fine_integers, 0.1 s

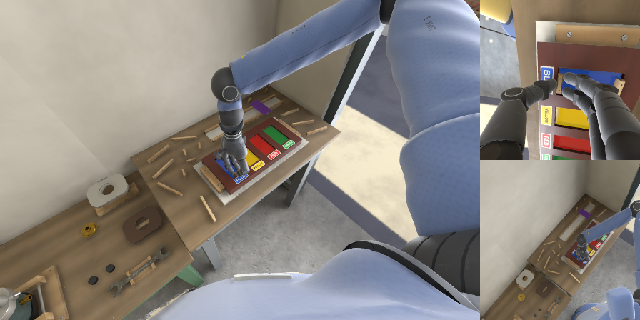R 573 -109 66, -11 -3 -99, 89 45 -12, 10, tips 0 -17 176, 15 16 178, -15 15 178. Base. Head -13 53. Camera 129 -22 742, 58 -13 -80, -23 -97 0
57349,-10947,6625,-16047,-26010,1292,974,0,-1680,17625,1517,1563,17753,-1517,1526,17766,0,0,0,-2276,9260

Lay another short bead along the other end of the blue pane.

57335,-11001,6693,-16115,-26123,1081,1031,0,-1607,17601,1517,1653,17755,-1517,1591,17767,-1,-2,-4,-2282,9236
